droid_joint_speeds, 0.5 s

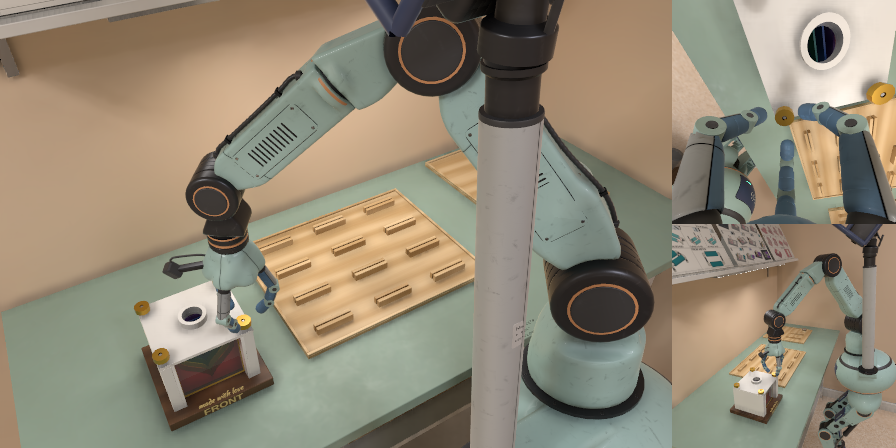R joints -49 26 102 -8 47 101, 314 376 176, 0 0 -100, 70 -72 0, 44, tips 0 -31 146, 28 10 146, -23 18 146. Torso joints 273. Base. Camera -342 540 876, 69 -36 -62, -49 -87 -4

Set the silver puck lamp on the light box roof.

[0.38, -0.42, 0.40, 0.06, -0.02, -0.36, 0.59, 0.000, 0.000, 0.000, -0.010, 0.001, 0.001, 0.004, -0.003, 0.002, 0.000, 0.000, 0.000, 0.000]
